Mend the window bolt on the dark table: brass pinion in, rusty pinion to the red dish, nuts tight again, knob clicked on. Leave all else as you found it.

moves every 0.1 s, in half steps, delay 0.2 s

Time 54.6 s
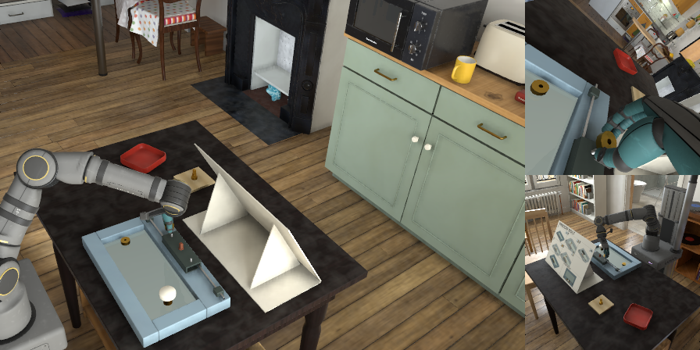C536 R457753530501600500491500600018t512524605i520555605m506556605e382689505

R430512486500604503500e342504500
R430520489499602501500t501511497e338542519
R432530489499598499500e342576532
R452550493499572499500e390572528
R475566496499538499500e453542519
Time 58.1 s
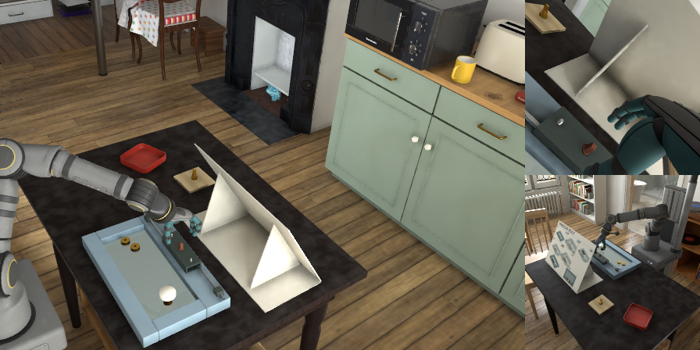C536 R469752519500600500583500556060t513503604i520576605m505576605e372691510

R501568499
R501560499
R501538499
hold
hold
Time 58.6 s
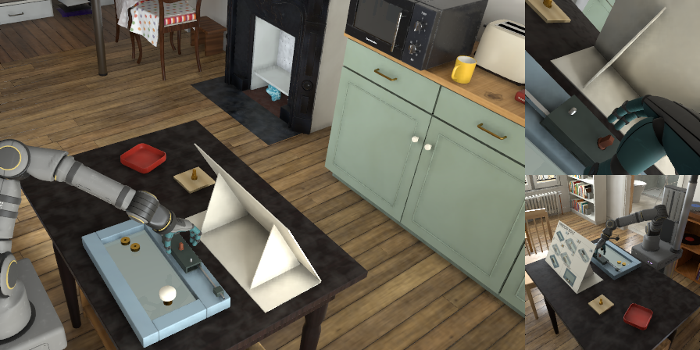C536 R469763519500600500583500556060t513503604i520576605m505576605e375692511

R500500500
hold
Rt500503500i500497500m500497500
Rt500505500i500495500m500495500
Rt500505500i500495500
Rt500505500i500495500m500495500
Rt500505500i500495500m500495500
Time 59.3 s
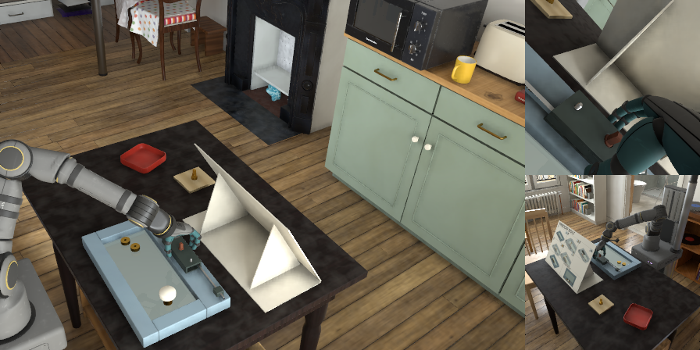C536 R469764520500600500583500556054t513506604i520572605m505573605e375692511

Ri500495500m500495500
Rt500504500i500495500m500495500
Rt500504500i499500500m501500500
Rt500503500i499499500m500499500
Rt500508499i499496500m500496499
Rt501513498i500493499m500493498
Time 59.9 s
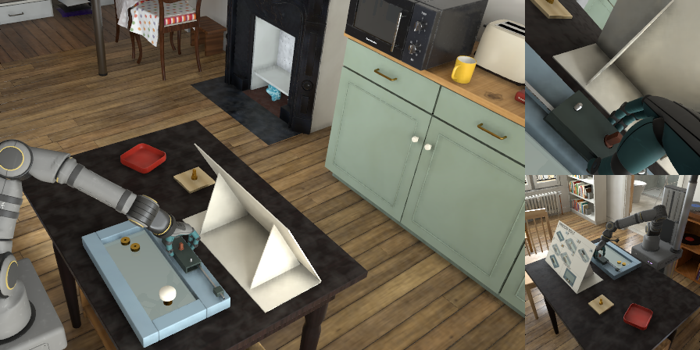C536 R469764520500600500583500556042t513512604i520567605m505567605e375692511

hold
R501496499t501514498i500492499m500492498
R500476500
R500454500
R501436499e485494495
R497434494e482494495
R475444479e469488488
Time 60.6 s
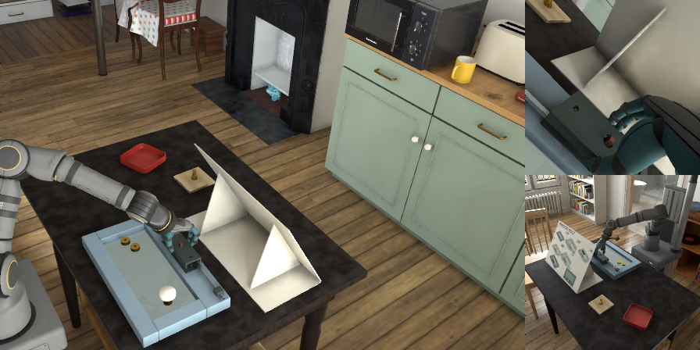C536 R469758520500600500583500556041t513512604i521566605m505566605e373691510

R452460460e450480478
R426480441e434480473
R418502432499498501500e429488476
R423530438e443494482
R441556451e467496487
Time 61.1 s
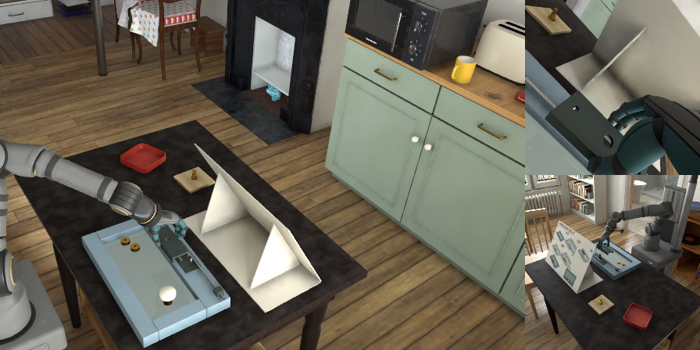C536 R457751510501600500582499557041t513512604i521566605m505566605e361687506

R466572472e496492487
R485578487e520488487
R497570497e532486487
R500556500e530488488
R500532500e520494492
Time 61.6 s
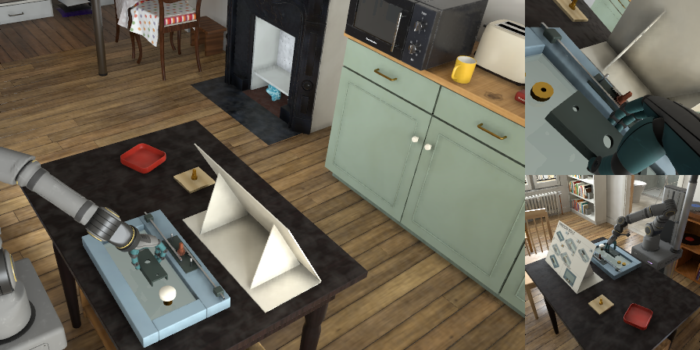C536 R449766504500600500582500557041t513512604i521566605m505566605e360685502

Re507498496
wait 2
R501500499t500511498i499495499m500495499
Rt500504500i500498500m500498500
R501500499500498500500t500499500i500501500m500501500
R501496499t500499500i500501500m500501500
R501476499t500498500i500502500m500502500
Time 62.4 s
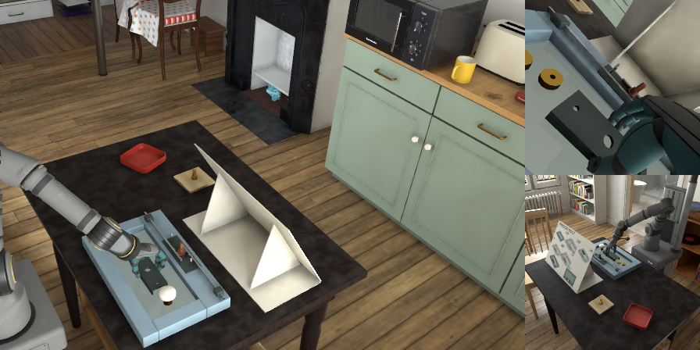C536 R449770504500600500582500557042t513511604i520566605m506566605e363684501

R501452499t500498500i500502500m500502500
R501434501501502501500t500495500i500505500m500505500e465516516
R508430506t500496500e472518517
R530442524e502510514
R556458543e534502510
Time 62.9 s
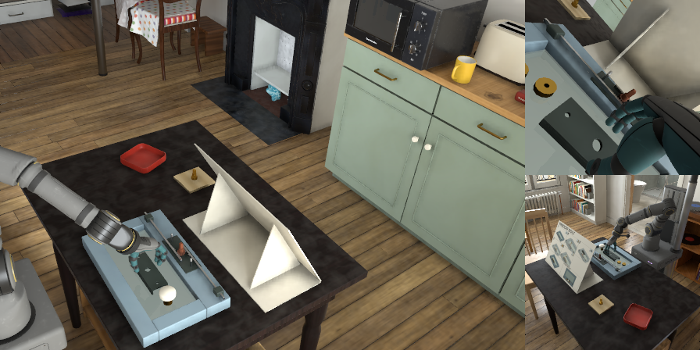C536 R449761504500600500582500557051t513507605i521571605m506571605e358686503

R576474558500500500500e558500512
R581484561e564508517
R573488555
R559492546
R534494528
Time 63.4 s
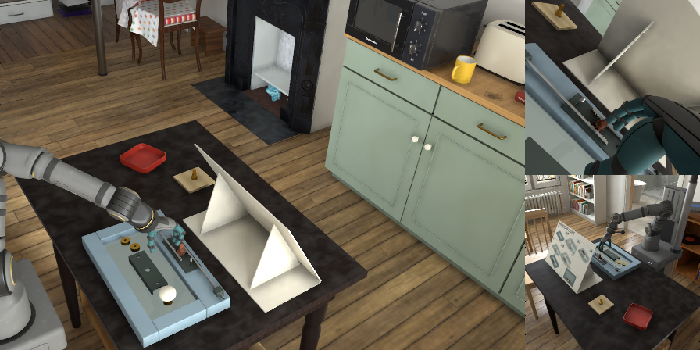C536 R462753515499600500582501557054t513506605i521572605m506573605e369688506

R517498512
hold
hold
hold
R500522500t500503500i499497500m500497500
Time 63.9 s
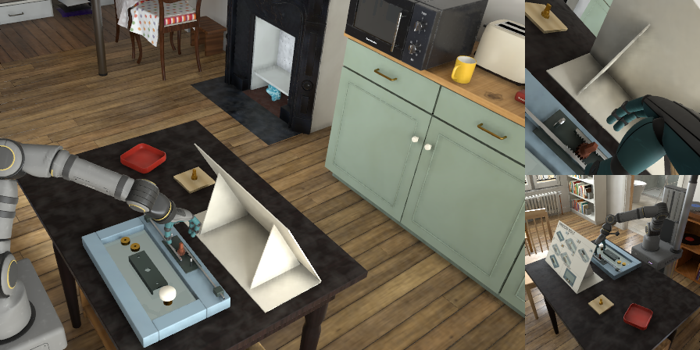C536 R469753519500600500582500557054t513506605i521572605m506573605e373689508

R500546500t500509500i499491500m500492500
R501558499t500512500i500488500m500488500
R501552499t499512500i500489500m500489500
R500532500t500503500i500499500m500498500
Ri500499500m500499500
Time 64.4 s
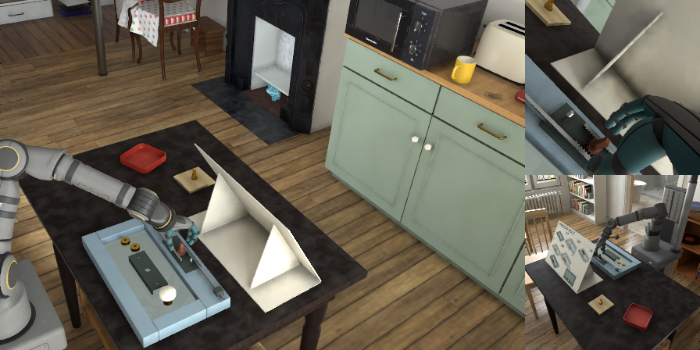C536 R469761520500600500582500557033t513516605i520561605m506562605e375690508

Rt500499500
Rt500505499i500496499m500496499
Rt500502500i500498500m500498500
Rt500503500
Ri500499500m500499500
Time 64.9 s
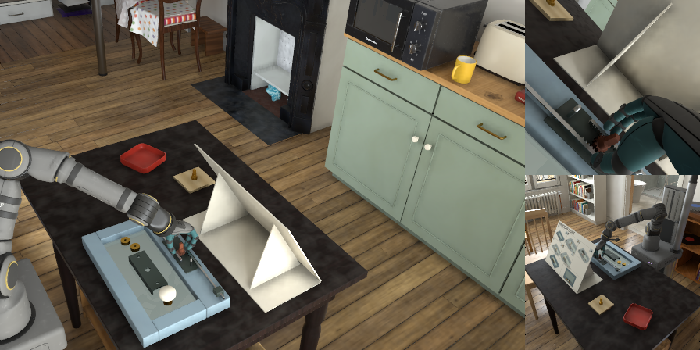C536 R468763520500600500582500557027t513519604i520559605m506559605e375690508

Rt500504500i500495500m500495500
R501500499t500505500
Ri500496500m500495500
Rt500504500i500495500m500495500
Rt500504500i500495500m500495500
Rt500504500i500495500m500495500
Rt499504500i500495500m500495500
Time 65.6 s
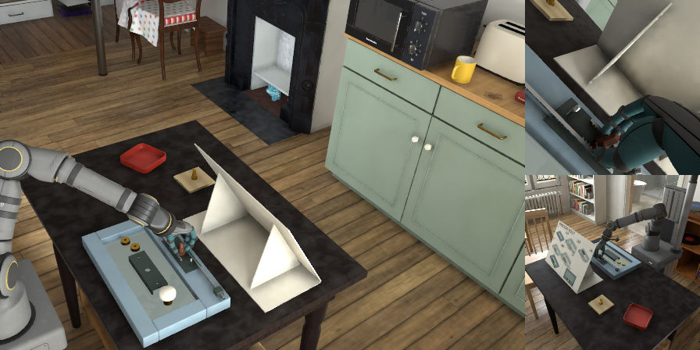C536 R468763520500600500582500557015t513525605i520553605m506552605e375690508

Rt499505500i500495500m500495500
Rt499500500m500500499
Rt500505498i499498499m500498498
Rt501509497i499497498m499496498
Rt501511496m499495498
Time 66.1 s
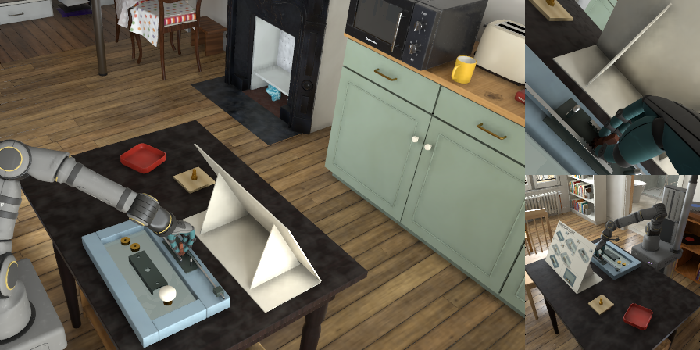C536 R469763520500600500582500557008t513527605i521547606m506549606e375690508

R501494499t501508498
R501474499t501507498
R500448500
R497428500e477492496
R493424493e473492495
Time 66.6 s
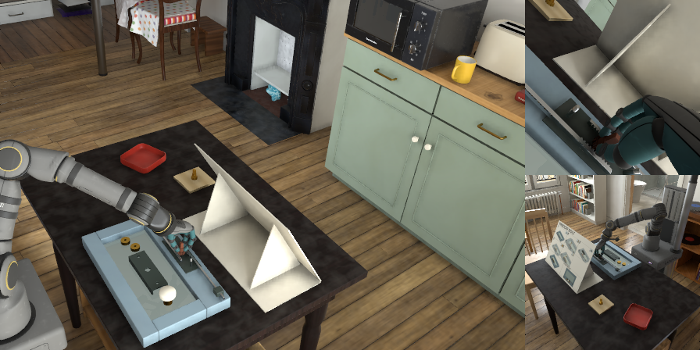C536 R469761519500600500582500557006t513529604i520548605m505549605e374689508

R477440481
R461464470t501508497
R466484475500500500500t501509497i499495498m500495498
Rt501510497
Rt500508498i499496499
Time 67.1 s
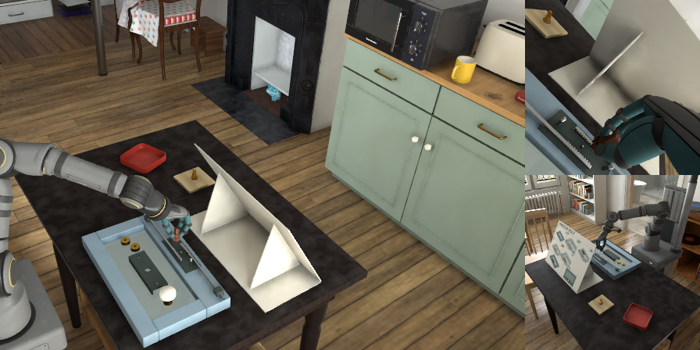C536 R463748516500600500582500557006t513529604i520548605m505548605e366687505

Rt500506498i499497499m500496498
hold
Rm500496499 B500501500
Rm500497499 B502508500
B504520501
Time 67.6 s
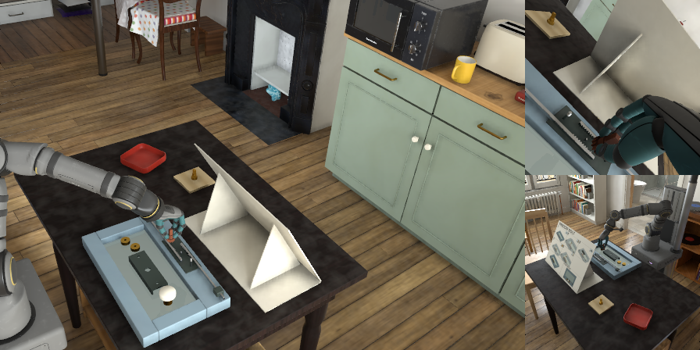C536 R462747515500600500582500557007t513528604i520548605m505548605e366687505

B507535502
B510547503
B512555504
B512559504
B512558503
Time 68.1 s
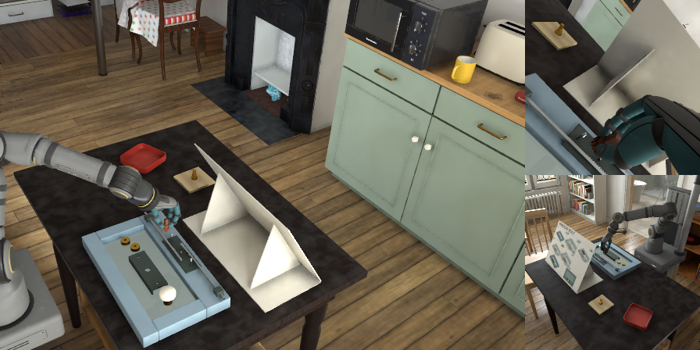C536 R455747531500600500582500558007t513529604i520548605m505548605e358687523

B511552503
B509543503
B506531502
B503516501
hold
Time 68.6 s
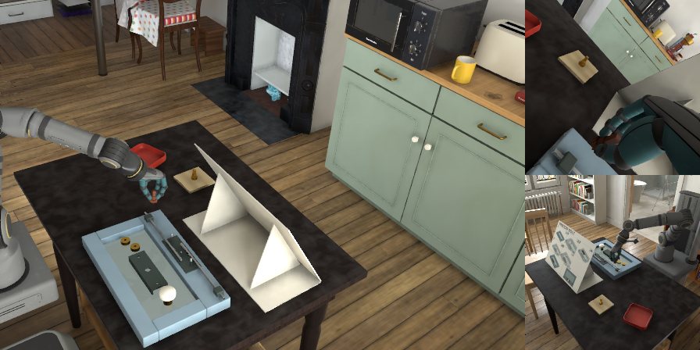C536 R444747558500600500581500559007t513529604i520548605m505548605e347687546

hold
hold
hold
hold
R494504529500496500500
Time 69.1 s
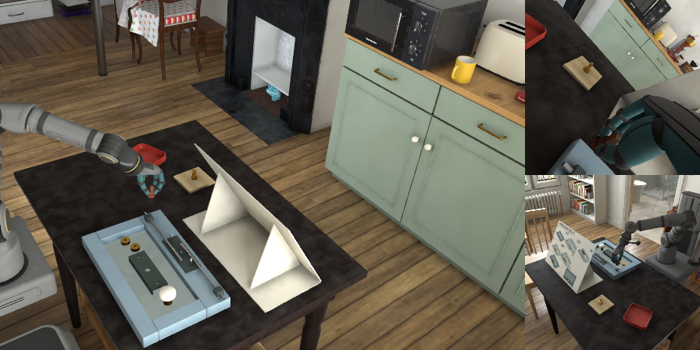C536 R443747560500600500581500559007t513529604i520548605m505548605e346687547

R485508564500490500500
R476514602500484500500e485516519
R469518621500480500500e486522526
R466520633500480500500e488526532
R464520637500478500500e493528531
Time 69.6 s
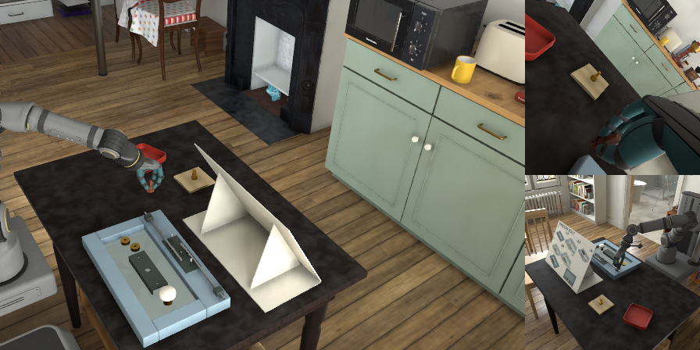C536 R440749572500600500577500564007t513529604i520548605m505548605e344689550

R465520638503478500500t501508498i499496499m500495498e498532534
R467520637503478500500t501510497m500495497
R467520637503480500500i499495498
R465520635500480500500
R465518635500480500500
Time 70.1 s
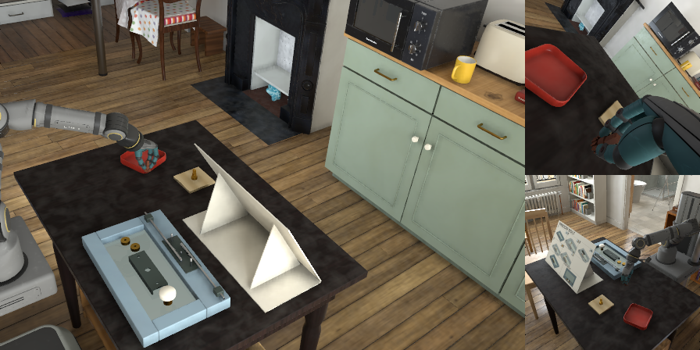C536 R432754604500600500565500576006t513529604i520548605m506548605e344697559

R467518631503480500500
R472516613503482500500
R478512587503486500500
R489506550503490500500
hold
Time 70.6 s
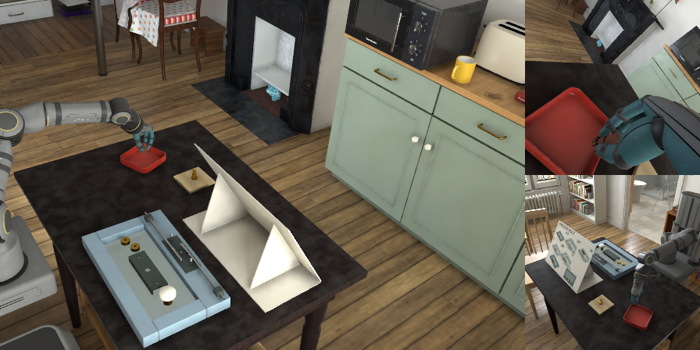C536 R425758634500600499553501585006t513529604i520547605m506548605e350708566

R501498504t501508498i499497499
R501498499t500506498m500496499
R501498499
hold
Rt501507498i499497499
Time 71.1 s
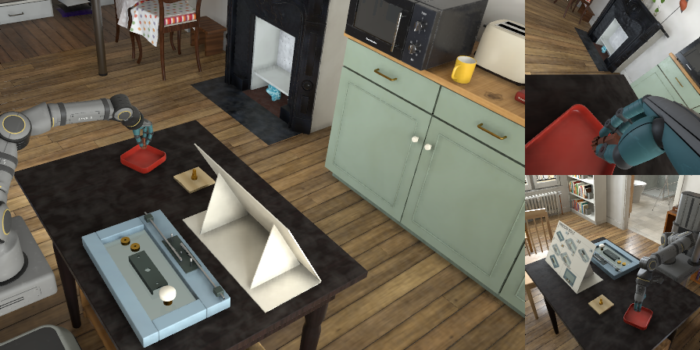C536 R424759638500600500550500587007t513528604i520547605m506548605e351709567

R500508497
R496528496
R493544495
R495552494
R496548496
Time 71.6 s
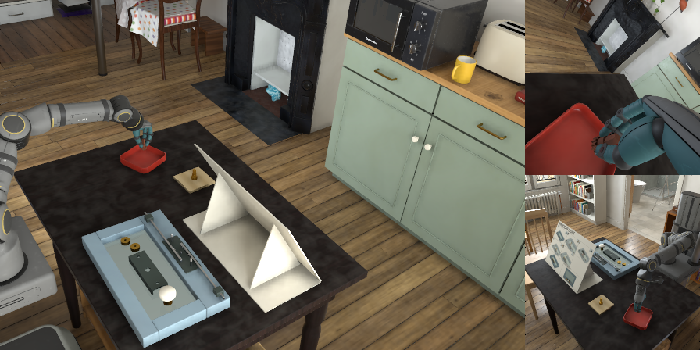C536 R423762638500600500550500587007t513528604i520548605m506548605e350710567

R500540497
R501528499
hold
hold
hold
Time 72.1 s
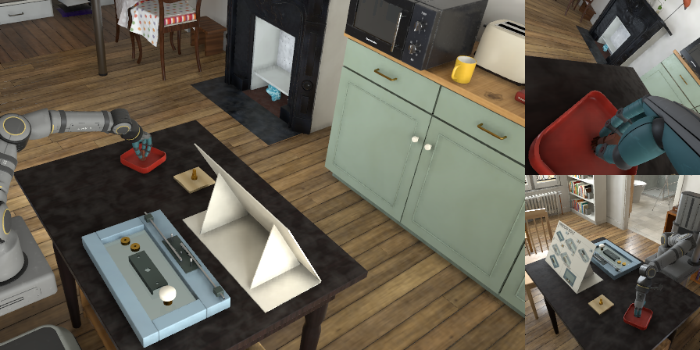C536 R422772638500600500550500587007t513528604i520548605m506548605e349712568

Rt500505499i499498500m499497499
R501498499500498500500t500502500i500499500m500499500
Rt500499500i500501500m500501500
R501494499t500499500
R500470500t500498500i500502500m500502500
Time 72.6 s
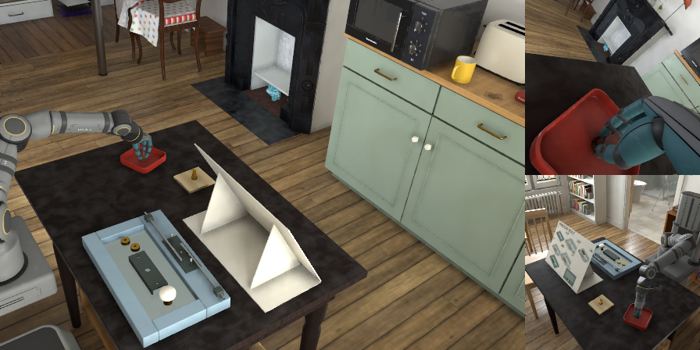C536 R423772638500600500549500587008t513527605i520548605m506549606e350712568

R504442496500502500500t500498500i500503500m500503500
R532432485500508500500t500494500i500507500m500507500
R564442470499514501500t500493500i500509500m500509500
R596464457499522501500
R609482451500524500500
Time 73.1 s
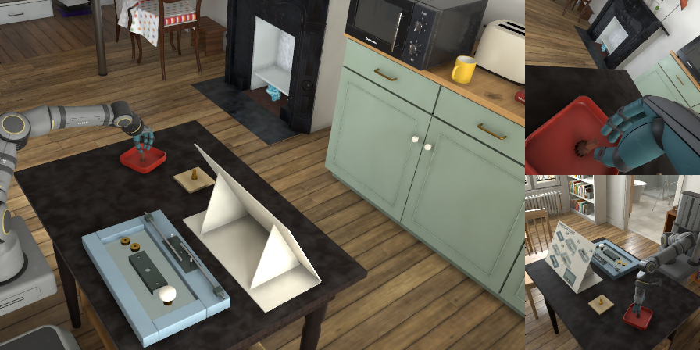C536 R427761635500600500553500585021t513522605i520555605m506556606e352709567

R616494447501526499500i500502500
R619496447501526499500
R619496447500526500500
R616496447500526500500
R605496452500524500500
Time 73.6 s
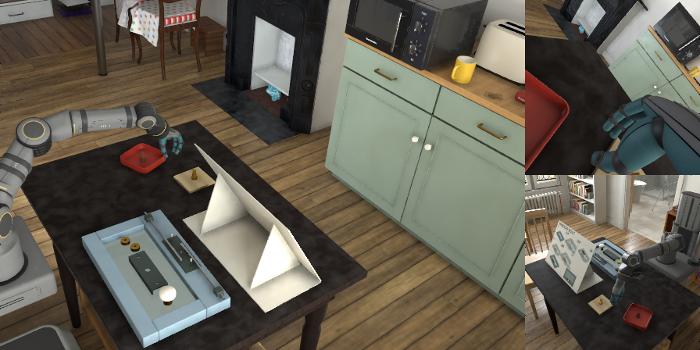C536 R453759624500600500569500573028t513519605i520559605m506560606e369714566

R586498461501520499500
R552498475501512499500
R523498487
hold
hold
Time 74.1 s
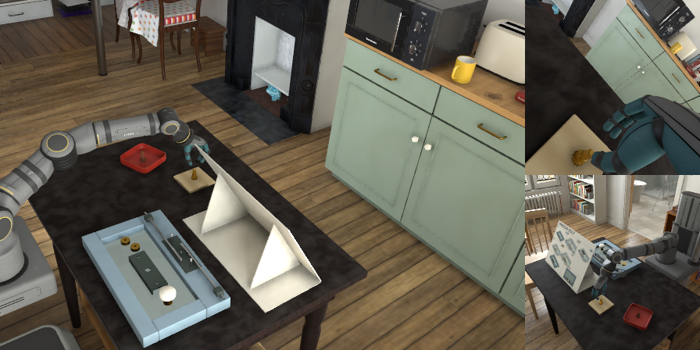C536 R470758616500600500578500563028t513519605i520560605m506560606e382719561

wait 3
R500498500
hold
R500498500
hold
hold
R495514494t500501500i500499500m500499500
R488530489500498500500
R488542489
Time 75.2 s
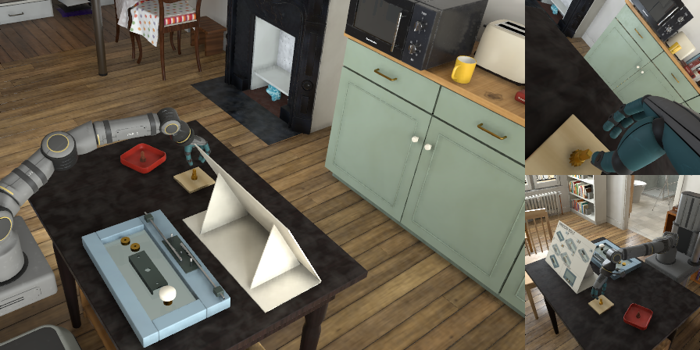C536 R470759616500600500578500563028t513519605i520559605m506560606e382719561

R495544494
R500542497
R501538499
R500524497
R500512497
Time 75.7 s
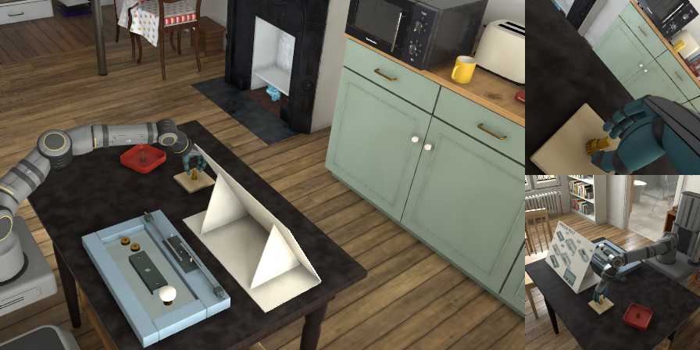C536 R468768614500600500577500563026t513520605i520559605m506559606e378720564

hold
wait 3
Rt500503500i500497500m500496500
Rt500505500i500495500m500494500
Rt500505500i500495500m500494500
Rt500505500i500495500m500494500
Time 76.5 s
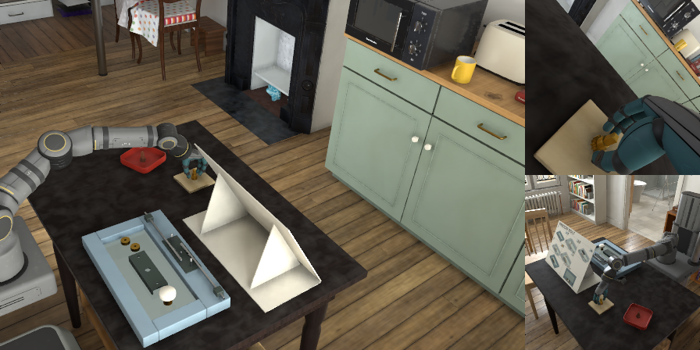C536 R468770614500600500577500563023t513521605i520557605m506557606e378720564

Rt500504500i500495500m500494500
Rt500504500i500495500m500494500
Rt500505500i500495500m500494499
R500500500t500501500i500494500m500499499
Rt500502500i500498500m499497499
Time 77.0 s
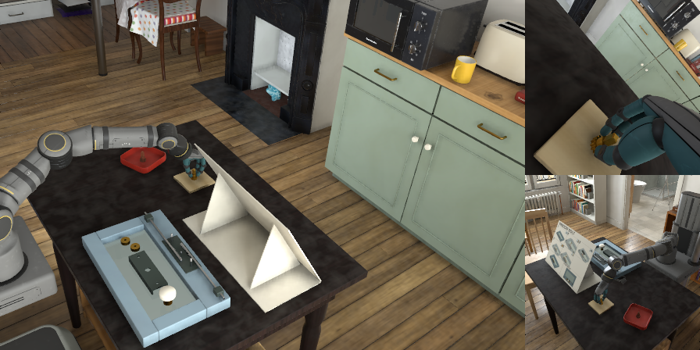C536 R468770614500600500577500563009t513527605i520550606m506549606e378720564

Rt500506498i499498499m499496498
Rt501510497i499498498m499494498
Ri499497498
R501494499i499496499m500494498
R501472499i499495499
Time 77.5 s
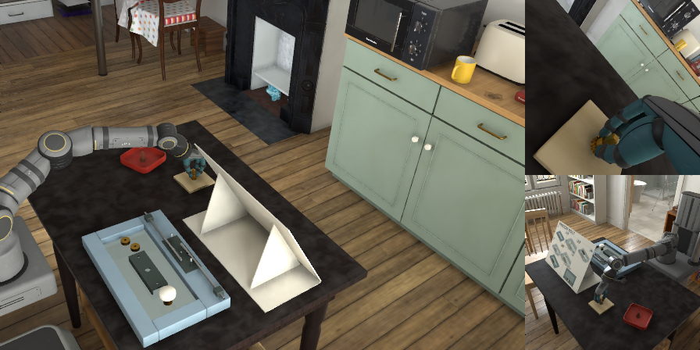C536 R468770614500600500577500563007t513528605i520548605m505547606e378720564

R500442497t500508498
R496414490
R491402478
R479414444500502500500
R467438412500504500500
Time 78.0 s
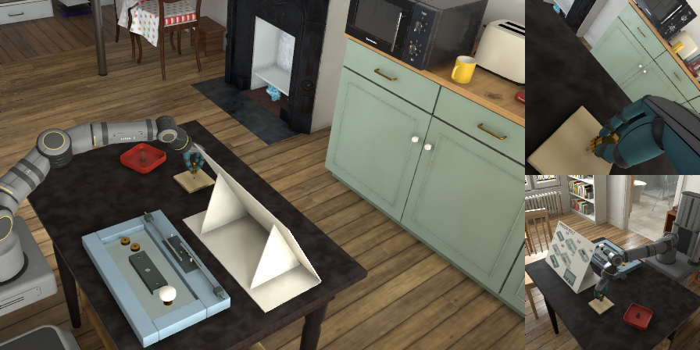C536 R468759613500600500577500563006t513528605i520548606m505547606e378715562

R455466387500504500500t500510497
R452486377499504501500t500511496i499495498
R451498373499504501500t500512496m500494497e429440475
R449500371499504501500t500512496i499494498e438446470
R451500373499506501500
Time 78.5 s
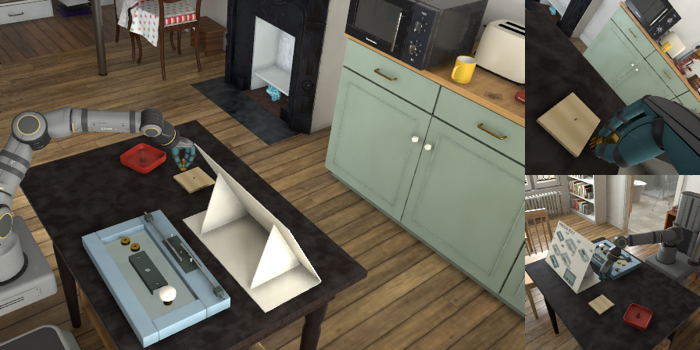C536 R459749592501600501579499561006t513528605i520548606m505547606e361699559

R452500377
R459502394497504503500
R468502419
R481502452499502501500
hold
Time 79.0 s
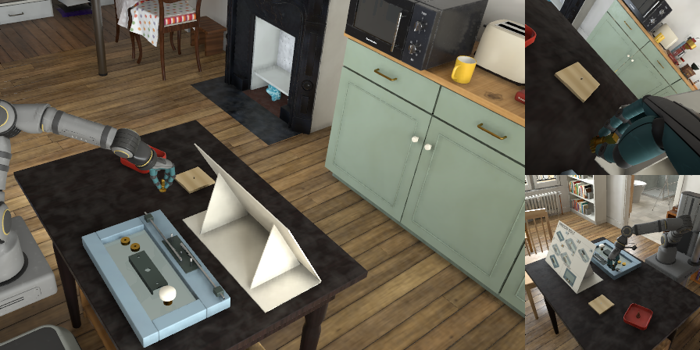C536 R448749565500600501581499558006t513529605i521547606m506547606e351689550

R500500494t500510497i498495498
Rt499509498i498496499m499495498
hold
Ri499496498
Rt500509497
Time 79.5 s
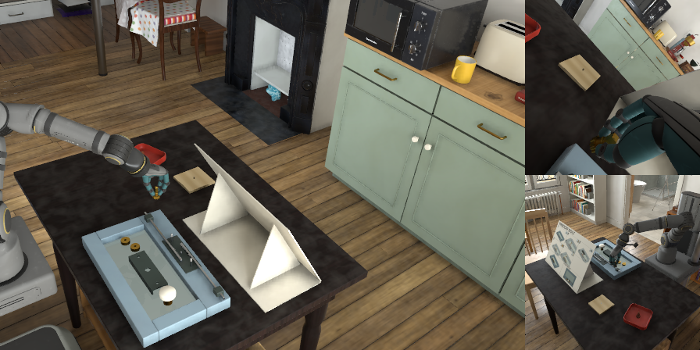C536 R446749561500600500581500558006t513528605i520548606m506547606e350688549

hold
hold
hold
hold
B498492500
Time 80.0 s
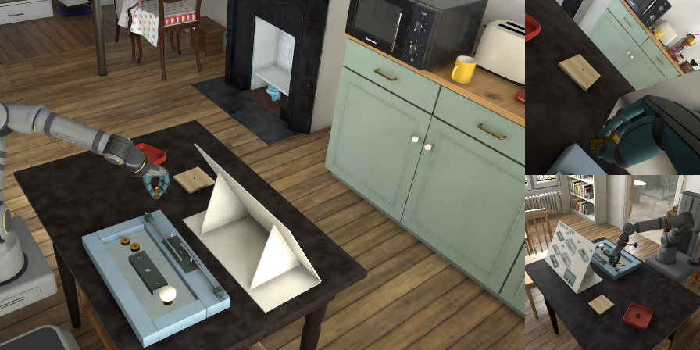C536 R446749561500600500581500558006t513528605i520548605m506547606e350688549

B495479499
B492464498
B489453497
R503500497 B487445497
B486442497
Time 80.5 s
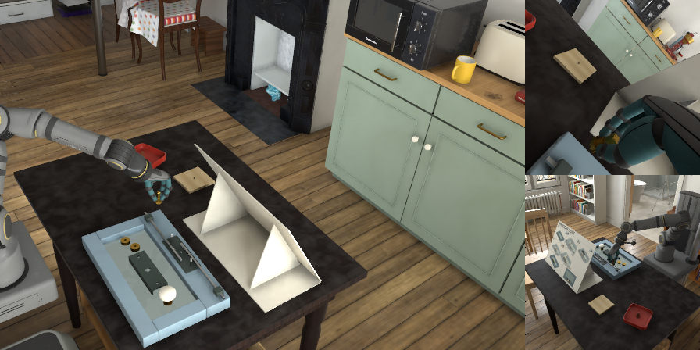C536 R451749551500600500582500558006t513528605i520548605m506547606e356688537

B487443497
B489449497
B491460498
B494474499
B497488500
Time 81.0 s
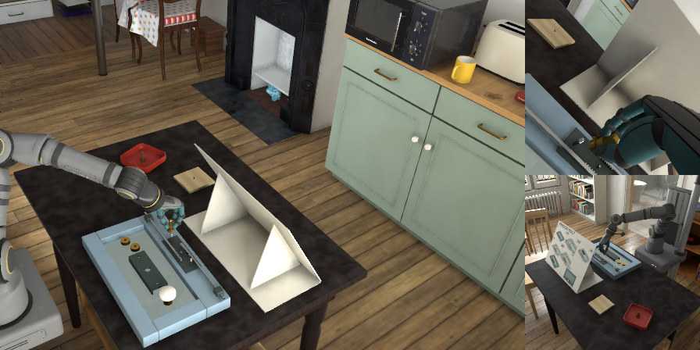C536 R463749522500600500582500557006t513528605i520548605m506547606e367688511

hold
hold
hold
hold
R507518502497498497500
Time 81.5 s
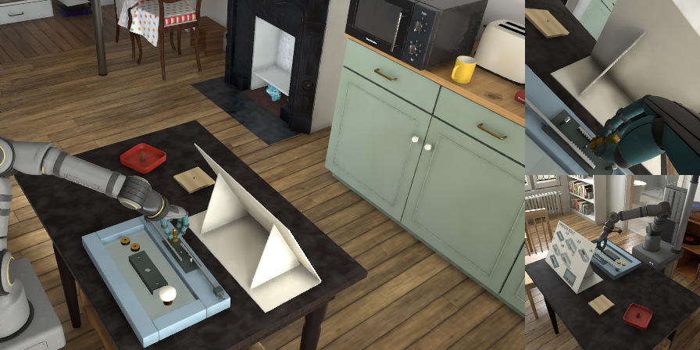C536 R465749518500600500582500557006t513528605i520548605m506547606e368688508

R515538505495494494500
R520552506493492493500
R520550506493492493500
R513540505t501511497i499495499m499494497
R508530503t501512496m499493496
